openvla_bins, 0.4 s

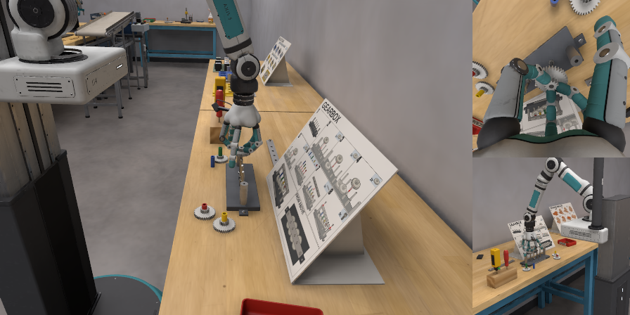R 15 -21 983, -3 90 44, 100 1 5, 16, tips 0 -15 132, 94 -30 143, 10 13 132, -10 13 133, -94 -30 142. Base. Camera 1372, 3 -89 -44

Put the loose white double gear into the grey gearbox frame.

128 132 130 128 128 128 2 128 128 128 128 128 128 128 128 128 128 128 128 128 128 128 128 128 128
